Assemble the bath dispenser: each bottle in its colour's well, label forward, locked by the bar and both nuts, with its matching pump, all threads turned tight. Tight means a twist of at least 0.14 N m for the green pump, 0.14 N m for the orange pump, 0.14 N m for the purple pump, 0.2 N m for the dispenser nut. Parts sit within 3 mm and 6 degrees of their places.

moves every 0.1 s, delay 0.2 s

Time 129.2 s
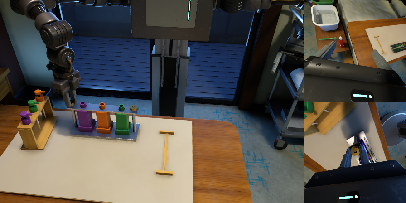C538 R421668462500600500557501582024e384577504 L616620436458564436415497553110e682584530

R500500501499559500500
R500500501499559500500e499502501
R500500501499558500500
R499500501500555500510
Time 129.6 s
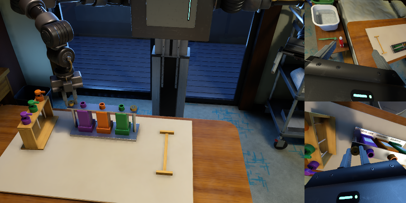C538 R421668462499600500599501517024e384577504 L616620436458564436415497553110e682583530

R499500501500536500500
R499500501500516500500
hold
R500500500500497500500
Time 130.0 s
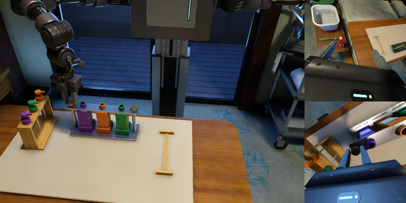C538 R421668462499600500594501466034e383578504 L616620436458564436415497553110e682583530

R501500500500478500500e501496499
R501500499500457500500
R500499500500444500500
R500500500500442500500e501494500
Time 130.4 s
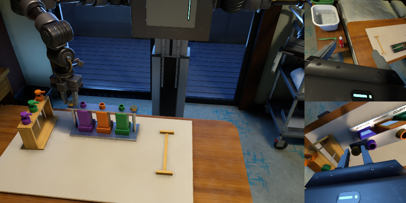C538 R421669462499600500600501493034e384577504 L616620436458564436415497553110e682583530

R500500500500441500500
R500500500500441500500
R500499500500442501500
R500500500500442501500e502493499
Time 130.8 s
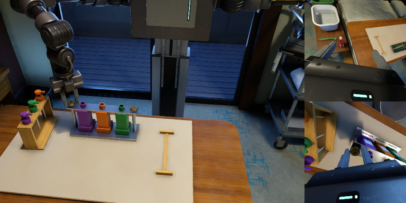C538 R421669462500600499575500566034e384575504 L616620436458564436415497553110e682583530

R500500500500441500500
R500500500500442500500
R500499500500441500500
R500500500500442500500e503492498
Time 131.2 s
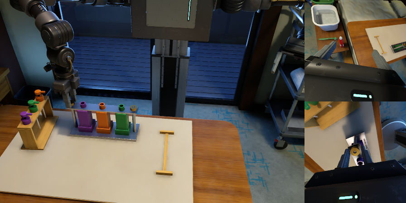C538 R421668462500600499505501600034e385573504 L616620436458564436415497553110e682584530

R500500500500441500500
R500500500500442501500
R500500501500442501500
R500500501500442500500e500502500
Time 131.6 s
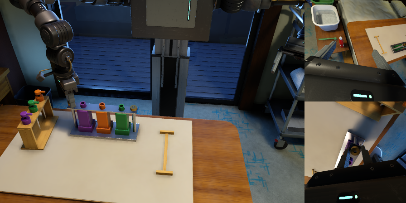C538 R421668462500600499432501573034e385571503 L616620436458564436415497553110e682583530

R500500500500441500500
R499500500500442500500
R499500500500442501500
R500500500500442500500
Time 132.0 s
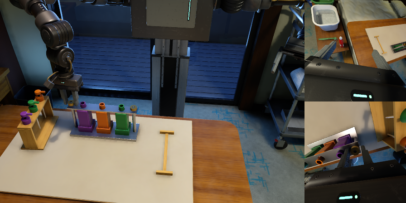C538 R421669462500600500400500502034e385571503 L616620436458564436415497553110e682583530

R501499500500441500500e500501500
R500499500500442500500
R499500501500441501500
R499500500500442501500
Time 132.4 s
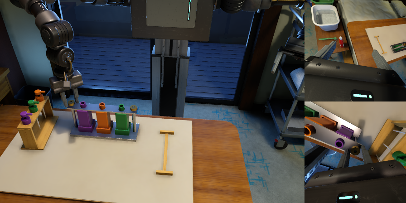C538 R421668462500600500429500430034e386571503 L616620436458564436415497553110e682584530

R500500500501441500500
R501500500501442500500e498506500
R500500500500442500500
R499500500500446500500
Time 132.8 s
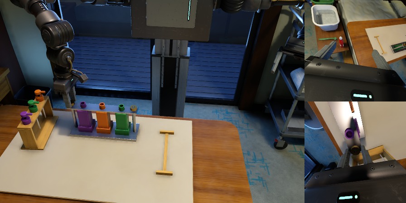C538 R421668462500600500500500400034e386571503 L616620436458564436415497553110e682583530

R499500500500463500500
hold
R501500500500497500500
R501500500500500500484
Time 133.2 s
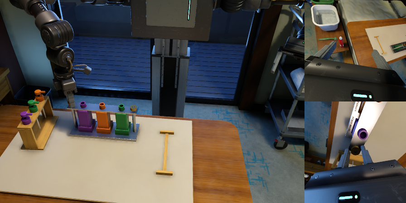C538 R421668462499600500550500413034e386571503 L616620436458564436415497553110e682583530

hold
hold
R499500501
hold
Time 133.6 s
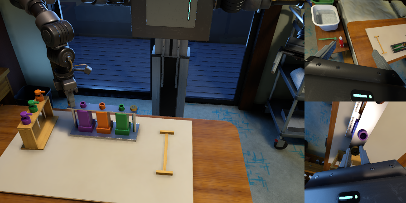C538 R421668462499600500550500413025e386571503 L616620436458564436415497553110e682583530

R499500501500500500492
hold
hold
R499500501500522500500
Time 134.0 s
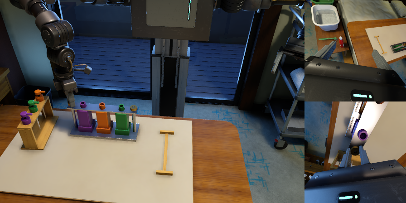C538 R421668462500600500550500413024e386571503 L616620436458564436415497553110e682583530

R499500501500545500500e500502500
R499500501500558500500
R499500501500559500500
R499500501500560500500
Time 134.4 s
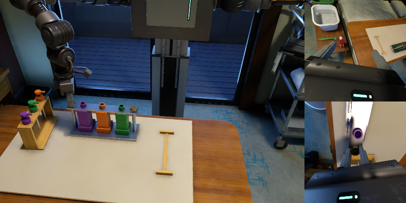C538 R421668462500600500515500401024e385572503 L617620436458564436415497553110e682583530

R499500501500559500500e497505502
R499500501500559500500
R499500501500559500500
R499500501500559500500e498503502
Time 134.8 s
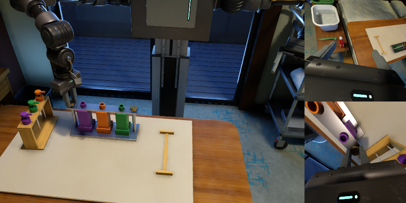C538 R421668461500600500439500420024e385574503 L616620436458564436415497553110e682583530

R499500502499559500500
R499500502499559500500
R500500502500559500500
R500500502500560500500
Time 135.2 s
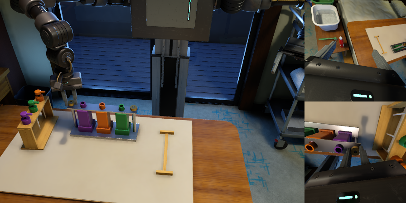C538 R421669461500600499400500497024e384576504 L616620436458564436415497553110e682584530

R500500501500559500500e501497499
R500500501500559500500e501494499
R500500501500559500500
R500500501500559499500e499502501
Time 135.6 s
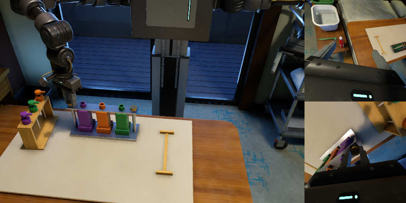C538 R421669461500600499429500570024e384576504 L616620436458564436415497553110e682583530

R500500501500559499500
R500500501500559499500e498500502
R500500501500559499500e501495500
R500500501500558500500
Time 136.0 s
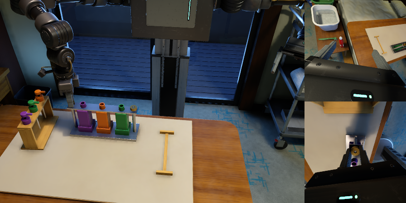C538 R421669461499600500491500600024e384577504 L616620436458564436415497553110e682583530

R500500501499559500500
R500500501499559500500e500503500
R500500501499558500500
R500500501499558500500e500497500
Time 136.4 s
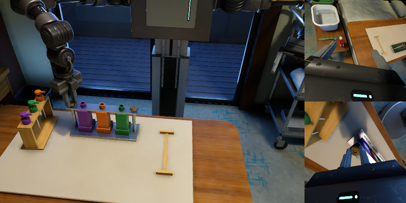C538 R421669462499600500572501569024e384577504 L616620436458564436415497553110e682584530

R500500501499559500500e501495500
R500500501500559500500
R499500501500555500510
R499500501500536500500
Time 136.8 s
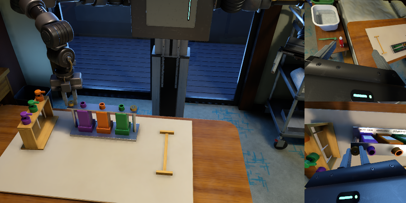C538 R421669462499600500600501496024e384576504 L616620436458564436415497553110e682584530

R499500501500516500500
hold
R500500500500496500500
R500500499500477500500e501496499
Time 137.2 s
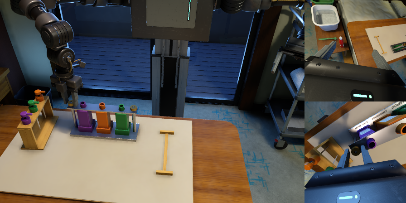C538 R421669462499600500593501464034e384577504 L616620436458564436415497553110e682584530

R501500499500457500500
R500499500500445500500
R500500500500442500500e501494500
R500500500500442500500
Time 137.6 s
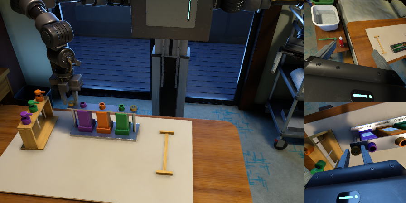C538 R421669462499600500599501512034e384576504 L616620436458564436415497553110e682583530

R500500500500441500500
R500500500500441500500
R500500500500442500500e502493499
R500499500500442500500
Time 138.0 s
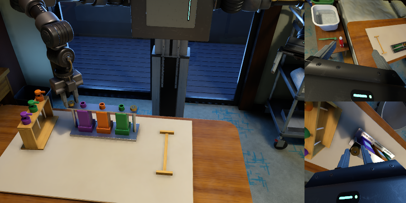C538 R421669462500600499568501573034e384575504 L616620436458564436415497553110e682584530

R500499500500442500500
R500500501500442501500
R500500500500442501500e503493498
R500500500500441500500
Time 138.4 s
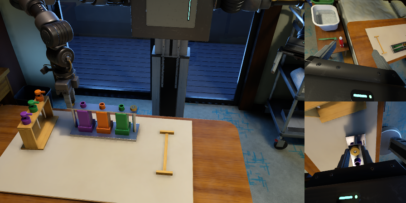C538 R421669462500600499486501599034e385572503 L616620436458564436415497553110e682583530

R500500500500442500500e500501500
R500500501500441500500
R500500501500441500500
R500500500500442500500
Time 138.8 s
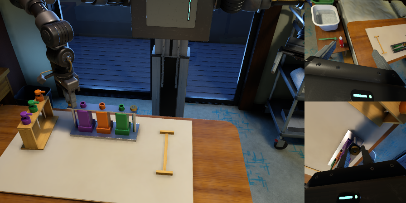C538 R421669462500600500425500566034e385571503 L616620436458564436415497553110e682583530

R500500500500442500500
R500500500500442501500e500503499
R500500500500441501500
R500500500500442500500
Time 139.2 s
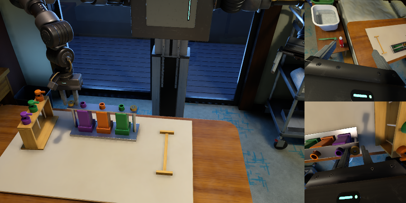C538 R421669462500600500402500483034e386571503 L616620436458564436415497553110e682583530

R500500500500442500500
R500499500500442500500
R500499500501445500500e500501500
R500500500501464500500
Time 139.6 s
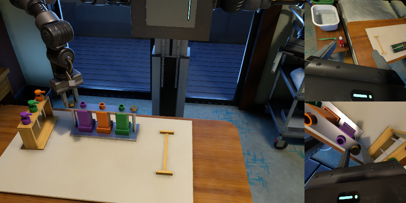C538 R421669462500600500436500423034e386571503 L616620436458564436415497553110e682583530

R499501500500485500500
R499500500
R500500501500500500484
hold
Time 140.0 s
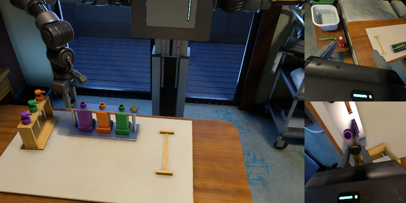C538 R421669462500600500473500404034e386572503 L616620436458564436415497553110e682584530

hold
hold
R500500501
R500500501500500500492
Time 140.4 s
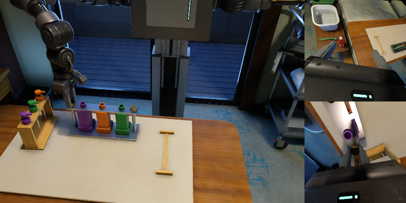C538 R421669462500600500473500404024e386571503 L616620436458564436415497553110e682584530

hold
hold
R500500501500522500500
R500500501500545500500
